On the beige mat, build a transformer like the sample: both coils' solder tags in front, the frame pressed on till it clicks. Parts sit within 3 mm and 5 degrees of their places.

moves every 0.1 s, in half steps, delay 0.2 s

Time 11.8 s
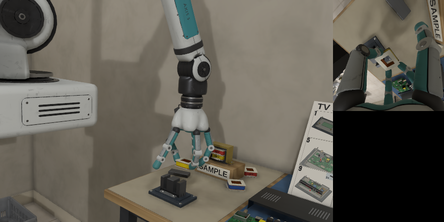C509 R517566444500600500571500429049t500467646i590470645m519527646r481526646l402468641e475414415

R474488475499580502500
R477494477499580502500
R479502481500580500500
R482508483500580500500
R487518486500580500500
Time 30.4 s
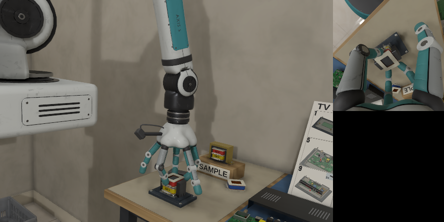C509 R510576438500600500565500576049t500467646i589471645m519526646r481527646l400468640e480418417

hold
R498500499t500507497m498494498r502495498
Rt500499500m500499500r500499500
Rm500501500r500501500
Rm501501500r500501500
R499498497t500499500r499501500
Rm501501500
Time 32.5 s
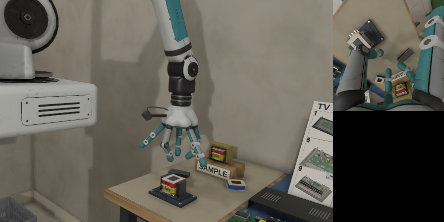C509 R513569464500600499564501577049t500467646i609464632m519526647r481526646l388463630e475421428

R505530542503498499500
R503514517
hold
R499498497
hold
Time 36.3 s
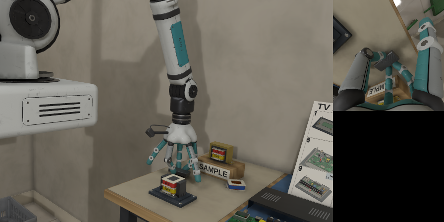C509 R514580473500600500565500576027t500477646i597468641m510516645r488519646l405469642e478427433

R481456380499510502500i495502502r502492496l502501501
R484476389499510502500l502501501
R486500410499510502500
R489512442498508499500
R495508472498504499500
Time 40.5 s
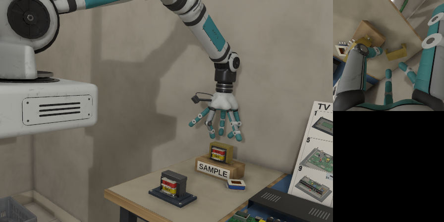C509 R554563509499600499579501561055t500464647i613463629m521529646r479529647l387463629e490455444

R505504506
hold
hold
R501528496
R502556497
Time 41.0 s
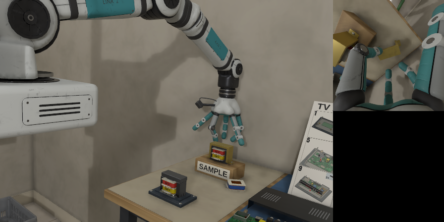C509 R556566513500600500579500561055t500464647i613463629m521529646r479529647l387463629e492461446

R501552496
R499526497
R499508497
R499502497
hold
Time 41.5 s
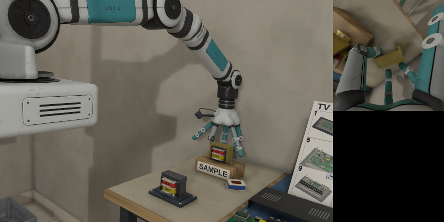C509 R556576513499600500579500561055t500464647i613463629m521529646r479529647l387463629e493467447

Rt500502500m499499500r501498500
Rt500505500m497496500r503495500
Rt500508500m495493500r505493500
Rt500510500m494491500r506491500
Rt500511500m493490500r507490500
Rt500504500m496495500r507490500
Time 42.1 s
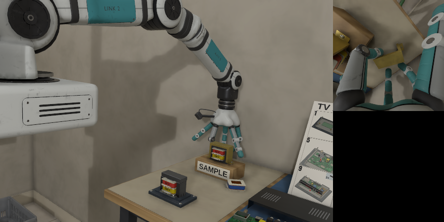C509 R556576513500600500579500561044t500470647i613463629m518525647r483524647l387463629e493467447

Rt500503499m499497499r502498499
Rt500507496i498501502m497493496r502498497l502501501
Rt500513493i495502505m495490494r503495495l505502504
Rt500514493i493502506m494489494r504493495l506502505
Rt500514494i494502506m494489495r504492496l506502505
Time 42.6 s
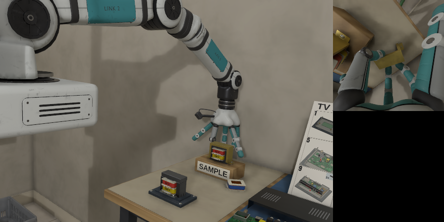C509 R556576513500600500579500561033t500474647i612463630m515522647r488517646l389464631e493467447

Ri494502505m494489495r503492496l506502505
Ri494502505l506502505
Ri494502504l506502504
Rm495489495l506502504
R499490497i498501501r502491497l507502504
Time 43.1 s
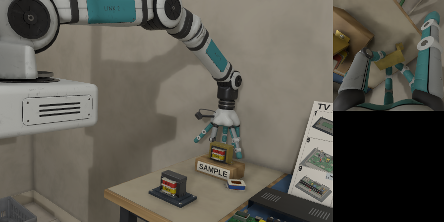C509 R556576513500600500579500561030t500476647i603466638m514521646r489517645l397467638e493467447

R499458497500496500500i496502503l507502504
R498422496501492498500i494502503l507502504
R491394484501488498500
R481388468500486500500i498501501m496488495r502491496l504501502
R466404443499482502500t500514493i496501502r501491496
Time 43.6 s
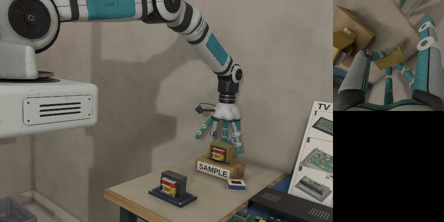C509 R556565512500600501577499564030t500475647i595469642m514521646r489517646l407470643e491456445

R452432421499478502500
R444464405500478500500
R438490396500478500500
R434504391497482501500i498501501l501501500
R434508391497484501500
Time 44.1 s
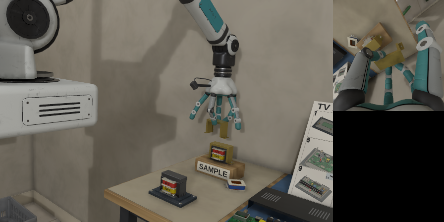C509 R545547494501600501564499577030t500475647i591470645m514521646r489517646l410470645e481428431

R434510391499488502500
R435510390499490502500
R437510391
R436510393499498502500
R434514394499498502500m497488495r500491497
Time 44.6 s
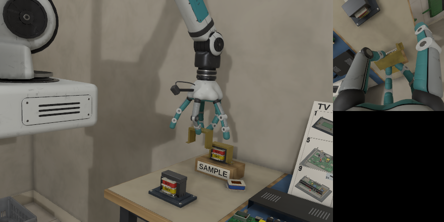C509 R527550465501600501554499584030t500475647i589471645m514521646r489517646l411471645e471413417

R438520396
R450532414
R463540438
R479530466
hold
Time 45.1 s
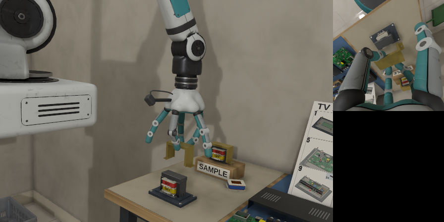C509 R512556439500600501553499585031t500475647i589471645m514520646r488517646l411471645e467408408

R499500497
hold
hold
R500500500497500501500
R502504501
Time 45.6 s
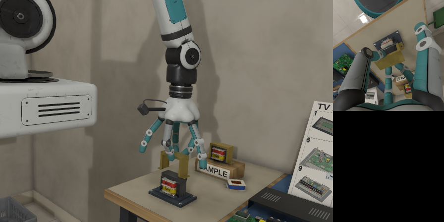C509 R510559437500600500553500585031t500475647i589471645m514520646r488517646l411471645e468408408

R502506501497500501500
R501508498r499491497
R499510497
R499510497
R498506499
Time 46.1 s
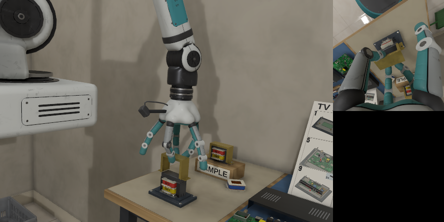C509 R511561437500600498553502585031t500475647i589471645m514520646r488517646l411471645e470410410

hold
hold
hold
R501506498
R501514498
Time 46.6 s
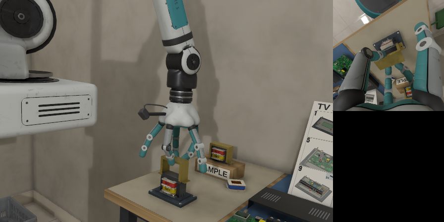C509 R510562437500600498553502585031t500475647i589471645m514520646r488517646l411471645e471410411

R498524499
R498528499
R499530497500500500500
R499528497m498487495
R499522497
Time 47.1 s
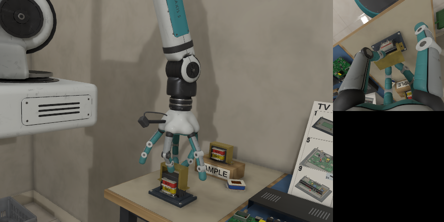C509 R511569437499600498553502585031t500475647i589471645m514520646r488517646l411471645e475414414

R498514499
R498506499
R501502498t500511494m498491496r500494497
R499500497t500504498m499497499r500498499
Rt500499500m500501500r500501500
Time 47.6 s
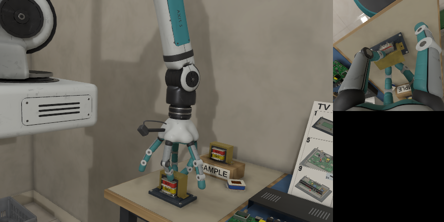C509 R511573437499600498553502585031t500475647i589471645m514520646r488517646l411471645e478417416

Rr499501500
Rm501500500
Rt500499500m501500500r498501500
Rt500497500i502499499m503502500r497503500l498499499
Rt500496499m503503499r497503500
Rt500498499m503503499
Ri506498497m501501500r498502500l494498497
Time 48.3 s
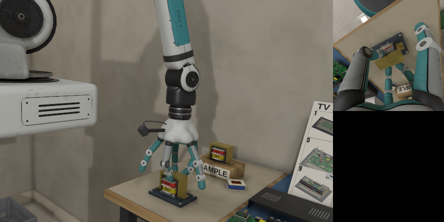C509 R510573437499600498553502585039t500471647i590471645m516523647r485520646l410471644e478417416

R501494498t500501500i513496492m500499500r498502500l488496493
R499472497503500499500i513496492m500499501l487496492
R495450494504502498500i512496491l488496491
R479456481504514498500i511496491l490497493
R467476470503526499500r500501501l493497495
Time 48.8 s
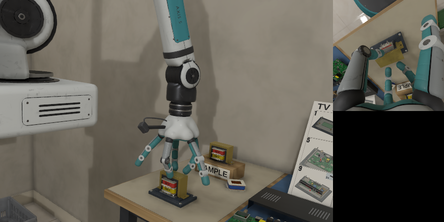C509 R510568437500600499553500585042t500471646i604466637m517524647r483523646l397467637e474413413

R475508476500522500500i506498495l495498496
R489532488499512502500l497499497
R498532496
R501520498
R499514497r500501500
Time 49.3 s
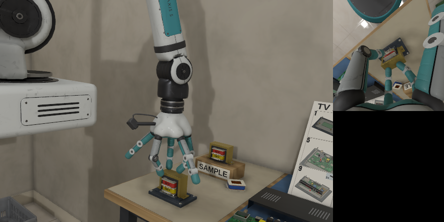C509 R506570433500600500565500576041t500471646i612463629m518523646r483523646l389464630e474412412

R498518496500500500500
R498520496r499503501
R496524495m499503502r499504502
R496526495m498504503
R495530494m498505504r499506504
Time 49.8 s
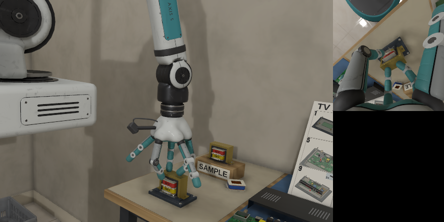C509 R506571433502600502565497576039t500471646i612463629m518520644r483520644l388464629e475413412

Rm498506504r500507504
Rm498508505r500508505
Rm498509505r500509505
Rm498509506r500510506
R496526492m498510506r500511506
R495510494m498511506r500512506
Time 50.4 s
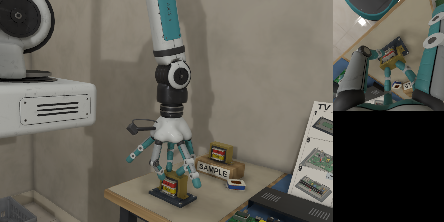C509 R506571433503600503565496576038t500471646i612463629m518520644r483520644l388464629e475413412

R498494496m497511506r499512506
R509492508m498510504r499511504
R521496522
R520502524r499503500
R515510517m501500499r500497498
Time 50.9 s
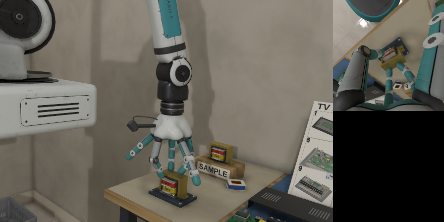C509 R507569434501600501565499576048t500471646i612463629m515529650r483530650l388464629e474413412

R507516507m502494497r501493497
R503518499m502493497r500493497
R499512497r500495498
Rm501497499
hold
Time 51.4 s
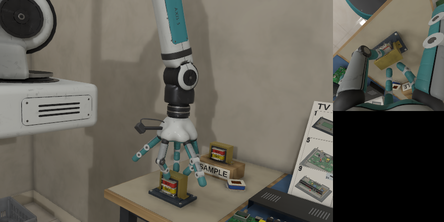C509 R510573437500600500565500576044t500471646i612463629m517525647r483525647l388464629e478416415

Rt500501500m499497499r501498500
Rt500505500m496495499r503496500
Rt500508500m494493500r505493500
Rt500510500m493491500r506491500
Rt500509500m501501500r504495500
Rt500504497i499501501m498496497r502497497l501500501
